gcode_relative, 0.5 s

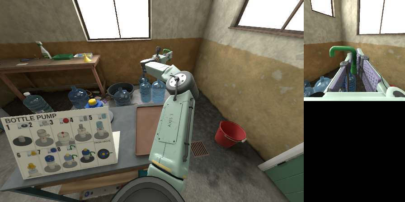R 1040 -218 355, 67 -74 7, -74 -67 0, 11. Base. Camera 241 -8 584, 76 -7 -65, -10 -100 0

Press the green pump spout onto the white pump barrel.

G91 G1 X0.2 Y0.5 Z-0.2 A0.0 B0.0 C0.0 S0.0
M100 (base) -8.3 41.0 -1.3
